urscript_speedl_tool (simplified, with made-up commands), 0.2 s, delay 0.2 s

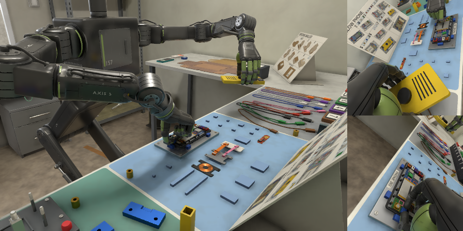R 7 369 638, 1 100 1, 69 -1 72, 1, tips 17 35 106, 19 56 107, 7 45 63, -10 43 56, -22 42 51. L 266 244 927, -3 100 0, -1 0 100, 67, tips 15 -7 124, 21 -90 125, 4 -90 125, -12 -91 122, -27 -85 109. Base. Camera 388, 0 40 92, 100 -1 0

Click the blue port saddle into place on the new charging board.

right: speedl(in_tool([0.002, -0.001, -0.001, 0.00, 0.00, 0.00]), a=5)
right: rq_move(255)
right: set_thumb([-0.010, -0.068, 0.042])
right: set_index([-0.016, 0.058, 0.044])
right: set_middle([0.000, 0.000, 0.000])
right: set_ring([0.000, 0.000, 0.000])
right: set_little([0.000, 0.000, 0.000])
left: speedl(in_tool([0.002, 0.001, -0.001, 0.00, 0.00, 0.00]), a=5)
left: rq_move(116)
left: set_thumb([0.000, 0.000, 0.000])
left: set_index([0.000, 0.000, 0.000])
left: set_middle([0.000, 0.000, 0.000])
left: set_ring([0.000, 0.000, 0.000])
left: set_little([0.000, 0.000, 0.000])
set_base([0.000, 0.000, 0.00])
